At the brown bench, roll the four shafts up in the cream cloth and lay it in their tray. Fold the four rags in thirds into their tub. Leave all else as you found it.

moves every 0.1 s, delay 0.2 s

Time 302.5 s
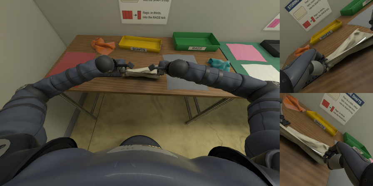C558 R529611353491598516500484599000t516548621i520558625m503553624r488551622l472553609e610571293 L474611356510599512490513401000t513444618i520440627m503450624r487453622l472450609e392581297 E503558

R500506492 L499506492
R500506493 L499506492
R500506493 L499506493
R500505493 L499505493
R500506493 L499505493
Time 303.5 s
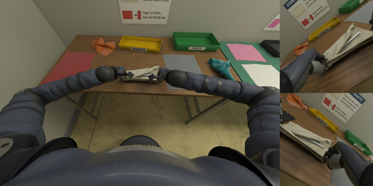C558 R529617346491598516500484599000t516548621i520558625m503553624r488551622l472553609e612575290 L474617349510599512490513401000t514444618i520440627m503450624r487453622l472450609e390584293 E503558

hold
hold
hold
hold
hold
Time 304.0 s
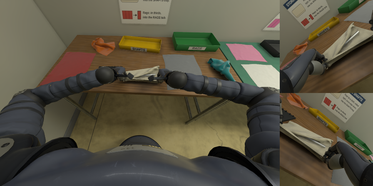C558 R529617346491598516500484599000t516548621i520558625m503553624r488551622l472553609e612575290 L474617348510599512490513401000t514444618i520440627m503450624r487453622l472450609e390584293 E503558

hold
hold
hold
hold
hold
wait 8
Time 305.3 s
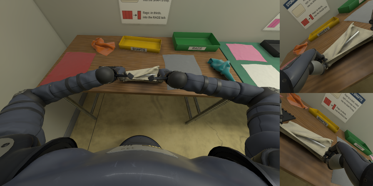C558 R529617346491598516500484599000t516548621i520558625m503553624r488551622l472553609e612575290 L474617348510599512490513401000t514444618i520440627m503450624r487453622l472450609e390584293 E503558

hold
hold
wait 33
R500502498 L500501498
R499503496 L500503496
R499504495 L500503495
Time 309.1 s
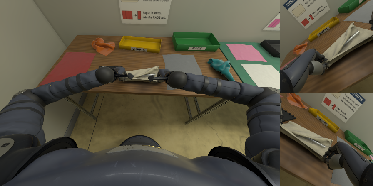C558 R529617346491598516500484599000t516548621i520558625m503553624r488551622l472553609e612575290 L474617348510599512490513401000t514444618i520440627m503450624r487453622l472450609e390584293 E503558

R499503495 L500503495
R499503495 L500504495
R499504495 L500504495
R499504495 L500503496
R499504496 L501503496
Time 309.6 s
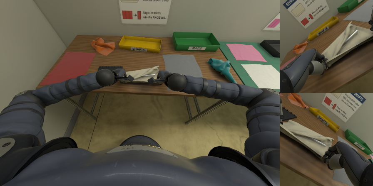C558 R528619343491598516500484599000t516548621i520558625m503553624r488551622l472553609e612577289 L474619346510599512490513401000t513444618i520440627m503450624r487453622l472450609e389585291 E503558

R499503496 L501504496
R499503496i500481493 L500504496i499522491
Rt502513494i500486495m501497499r500502500l500502500 L500502497t504494497i499519493m501503498r500497500l500498500
R500500498t500498500i500495498m501503500r500507500l499507501 L500500497t502508503i500510496m501498500r500493500l499494500
R500499498t498486503i498503500m501508502l500508500 Lt501522506i500499498m500491501r500487500l500489500
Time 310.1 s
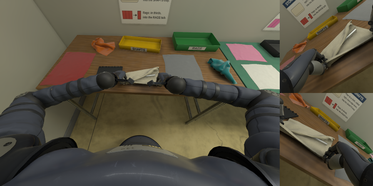C558 R528621341491598516500484599000t517548621i522557626m503553623r488551622l472553609e612578289 L474621344510599512490513401000t514444618i521440627m503450624r487453622l472450609e389586291 E503558

R500499498t499485504m500507502r500507500l500507500 L499499498t501521507i499503498m500493502r500493500l500492500
R500499498t499479503i499510500m500511501r500511500l500507500 L499499497t501533507i498495498m501488501r501492499l501488500
R499499497t500492501i500504500m500504500r500505500l500505500 L500498497t500526505i499500499m502489501r500496500l501495500
R499499497t500490500i500510500m500510500r500511500l500510500 L500498497t500515501i500490500m501487500r500491500l500492500
R500498497t500499500i501503500m500503500r500503500l501505500 L500498498t499501500i500497501m500495501r500494500l500496500
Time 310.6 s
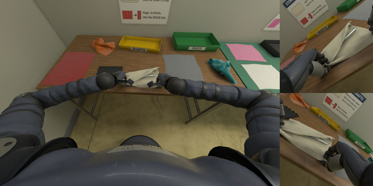C558 R528621340491598516500484599019t515529625i520563625m504563625r488563622l472564609e612578289 L474621343510599512490513401015t515469624i521438625m504440625r488441621l472437610e389586290 E503558

R500496498t500491500i500510500m500510500r500510500l501511500 L500497498t499507499i500490500m499491500r500488500l500490500
R500494499t500498500i500502500m500502500r500502500l500503500 L500495499t499503499i500497500m500498500r500495500l500495500
R500494500t500490500i500509500m500509500r500510500l500510500e500494503 L500493500t499513499i500490500m500490500r500489500l500489500
R500494500i500507500m500507500 L500494500t499513499i500492500m500492500r500492500l500491500
L500496499t499513500i500493500r500493500
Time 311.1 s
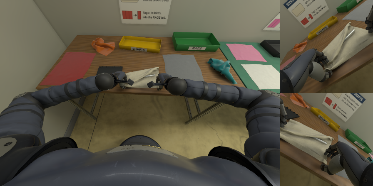C558 R528619339491598516500484599036t515522625i521572626m504572625r488572622l473575609e612578289 L474619342510599512490513401034t516478624i521429625m504428625r488428621l472427610e389586290 E503558

R500498500l500502500 Lt499509500
Lt499505500
hold
Lt499501500
R500498500t500497500i500503500m500503500r500503500l500503500 L500498501t499503500i500497500m500498500r500497500l500497500
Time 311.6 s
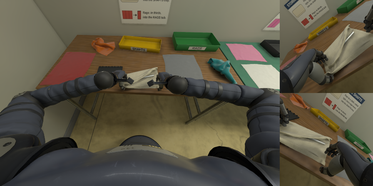C558 R528617339491598516500484599049t515515625i521579625m504579625r487579622l472582609e612576289 L474618342510599512490513401055t515491624i521421625m504421625r487420621l472418610e389585291 E503558

R500492504 L500492505t499502501
R500486509t500496500i500504500m500504500r500504500l500504500 L501485509t499504500i500495500m500495500r500495500l500496500
R501483513t500496500i500503500m500503500r500503500 L501483512t499503500r500497500e502489509
R501484516t501500500i500499500m500499500r500500499l500499500 L501485515t500499500i500501500m500501500r500502500l500503500
R501486520t500501500i500499500m500499500r500499500 L501486521t501491501i500505500m500504500r500508500l500508500
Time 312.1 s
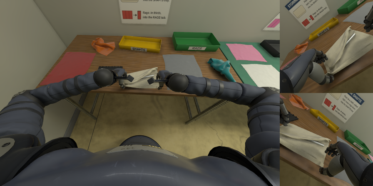C558 R528613342491598516500484599057t515511625i521583626m504583625r487583622l472586609e612573291 L474613344510599512490513401061t515493624i521417626m504417625r487416622l472414610e390583294 E503558

R501488524t500504500i500496500m500496500r500496500l500496500 L501487525t500494500i500504500r500504500l500502499
R501489529t500506500i500498500m500499500 L501489528t500498500i500501500m500501500r500503500l500502499
R502490530t501514498i500493499m500497499r500495500l500496500 L501490530t500491499i500505499m500503499r500504500l500504500
R502490531t500501500i500499500m500499500e494491509 L502490531t500496500i500503500m500503500r500501500l500502500
R502491528t500511498i500492499m500495499e493491509 L502491528t500491500i500505500m500503500r500504500l500504500
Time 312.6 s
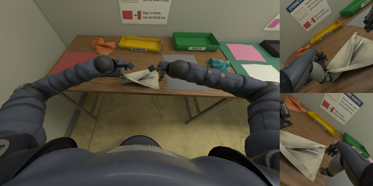C558 R529607354491598516500484599051t515515625i521580625m504581625r487580622l472582610e609570295 L475607357510599511490512401053t515488624i521420626m504420625r487421622l472419609e393579299 E503558

R501494517t499496501i500500501m500497501 L501494517t501482497i500511499m500507499r500505500l500505500
R500498505 L500498505t500501500i500499500m500501500r500499500l500499500
Lt500507500
Ri500501500 Lt499513502
Lt500505500
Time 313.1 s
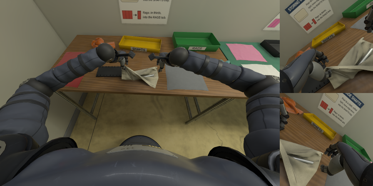C558 R529604364491598516500484599044t515518625i521576626m504577625r487577622l472580609e607568297 L475604366510599512490513401034t516476624i521427625m504425625r487425622l472423609e396578302 E503558

Lt500501500
hold
R500501500 L500501500
hold
L500500500
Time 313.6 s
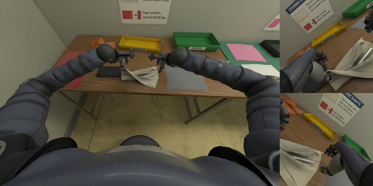C558 R529604364491598516500484599045t515517625i521577626m504577626r487577622l472580609e607568297 L475604366510599512490513401045t515484624i521423625m504424625r487423622l472421609e396578302 E503558

hold
hold
hold
hold
hold
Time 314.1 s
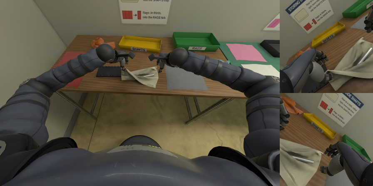C558 R529604364491598516500484599045t515517625i521577626m504577626r487577622l472580609e607568297 L475604366510599512490513401045t515484624i521423625m504424625r487423622l472421609e396578302 E503558

hold
hold
hold
hold
hold
